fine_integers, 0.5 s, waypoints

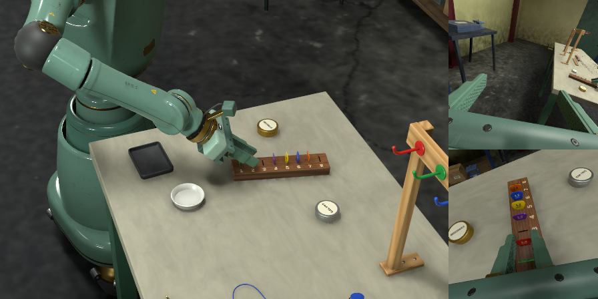R 599 -342 44, 66 40 -63, 52 -85 1, 24. L 428 416 252, 85 -50 -15, -51 -86 -2, 110. Camera 1042 -1468 1097, -31 69 -65, 91 42 1
59867,-34219,4417,-25469,-7252,-12173,2415,42815,41588,25212,20826,-5814,17937,11000

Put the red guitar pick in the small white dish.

59608,-34562,7467,-25526,-7199,-12142,1932,42829,41614,25190,20824,-5815,17942,11000
